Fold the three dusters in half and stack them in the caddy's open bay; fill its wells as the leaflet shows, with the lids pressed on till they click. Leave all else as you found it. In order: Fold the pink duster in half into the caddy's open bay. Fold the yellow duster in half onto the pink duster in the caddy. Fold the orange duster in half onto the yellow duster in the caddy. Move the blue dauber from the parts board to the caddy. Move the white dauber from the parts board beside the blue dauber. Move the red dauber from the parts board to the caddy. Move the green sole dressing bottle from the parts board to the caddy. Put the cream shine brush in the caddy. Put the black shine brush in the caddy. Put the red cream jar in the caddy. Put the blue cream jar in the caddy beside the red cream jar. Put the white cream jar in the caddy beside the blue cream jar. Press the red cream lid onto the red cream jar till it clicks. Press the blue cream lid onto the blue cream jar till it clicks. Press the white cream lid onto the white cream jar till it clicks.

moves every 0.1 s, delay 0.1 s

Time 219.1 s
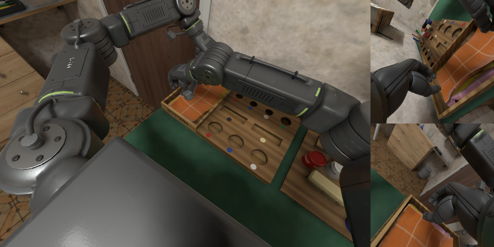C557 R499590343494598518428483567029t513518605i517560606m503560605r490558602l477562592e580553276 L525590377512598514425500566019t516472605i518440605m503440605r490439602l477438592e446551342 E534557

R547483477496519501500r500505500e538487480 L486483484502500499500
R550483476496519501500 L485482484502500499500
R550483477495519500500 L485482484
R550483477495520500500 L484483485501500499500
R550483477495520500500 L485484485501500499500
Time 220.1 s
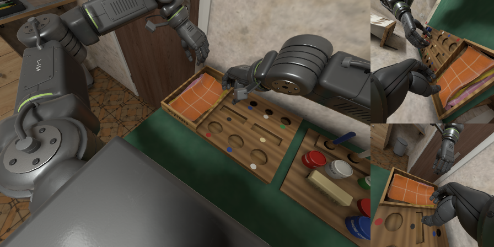C557 R541578324499600508476491597042t512512605i518567605m503567605r490567602l477568592e610544252 L512577366516597519424500565019t516472605i518440605m503440605r490439602l477438592e428546336 E534557

R554498477498519500500e525484460 L492493492501500499500
R554500476498519500500e522486459 L492493492
R554501476498519500500e520486458 L492494493
R554502477498519500500e517489459 L492494493
R554502477498519500500 L493494494
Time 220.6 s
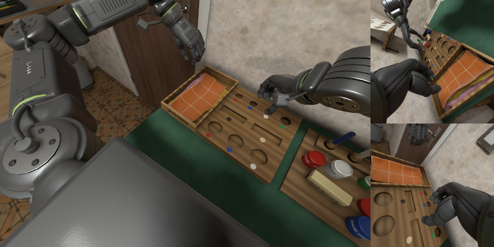C557 R563577314500600506504494600042t512512605i518567605m503567605r490567602l477568592e619537234 L508574364517597520424500565019t516472605i518440605m503440605r490439602l477438592e424546334 E534557

R554503477498519500500 L493494494
R554503477498519500500e511495460 L493495494
R554503477498519500500e509494460 L493495493501500500500
R554502477499518500500e507497461 L493495493
R553503477499518500500e506503463 L492495494501500499500
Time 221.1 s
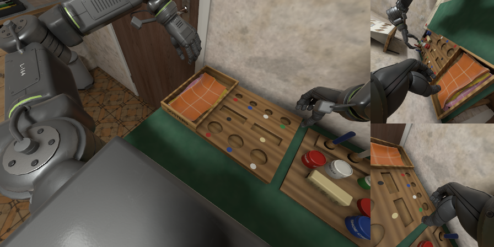C557 R586579305500600503531497595042t512512605i518567605m503567605r490567602l477568592e623536217 L505572362517596520424500565019t516472605i518440605m503440605r490439602l477438592e420546332 E534557

R553503477498518500500 L493495494
R553503477498519500500 L493496494
R554503477498519500500 L492495494
R552503478499518500500 L492496494
R544502481499515500500 L494496495
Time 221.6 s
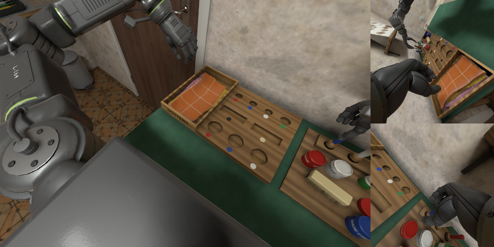C557 R608580295500600501555499584042t512512605i518567605m503567605r490567602l477568592e624539203 L502570360518596521424500565019t516472605i518440605m503440605r490439602l477438592e417546330 E534557

R533501485499512500500 L495497496501500500500
R519500491
hold
R502500498
hold
